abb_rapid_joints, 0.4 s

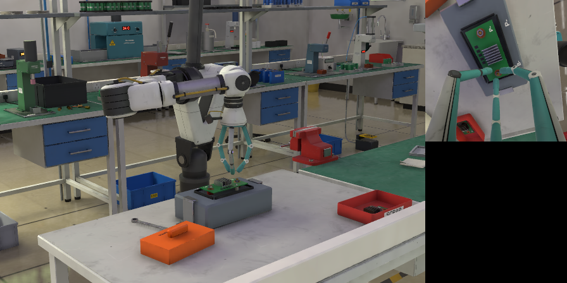R joints 102 65 -87 122 -83 96 116, 402 -225 141, 0 0 -100, -53 85 0, 20, tips 0 -17 200, 14 8 200, -14 8 199. Torso joints 280. Base. Camera 1605 -1598 671, -67 71 -23, 73 68 -1
MoveAbsJ [102.3,65.2,-86.9,122.2,-82.7,96.2,115.7], vmax, fine, tool0;
g_MoveTo 20.1;
Set_thumb [0.0,-16.8,199.7];
Set_index [14.0,7.9,199.5];
Set_middle [-14.3,8.2,199.4];
Set_torso [279.8];
Set_base [0.0,0.0,0.0];

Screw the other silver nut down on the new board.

MoveAbsJ [101.1,68.6,-85.7,122.5,-83.5,96.7,53.4], vmax, fine, tool0;
g_MoveTo 21.7;
Set_thumb [0.0,-17.2,199.8];
Set_index [15.1,8.4,199.8];
Set_middle [-14.9,8.7,199.6];
Set_base [-0.1,0.1,0.0];
